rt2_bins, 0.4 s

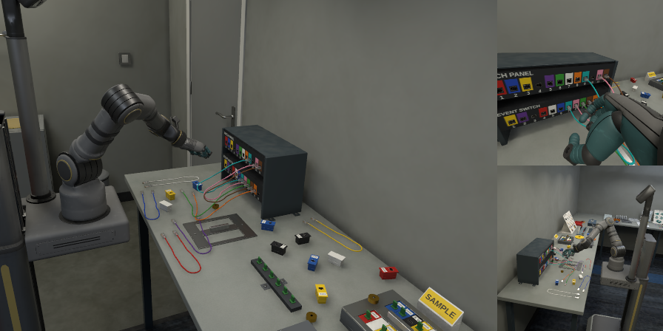R 497 132 189, 45 45 -77, 69 -72 -2, 12, tips 14 22 91, 14 56 92, 5 36 62. Base. Camera -6 -1192 706, 44 82 -36, 89 -45 5

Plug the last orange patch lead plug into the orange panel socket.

0 134 200 93 131 121 194 217 128 128 128 128 128 128 128 128 128 128 128 128
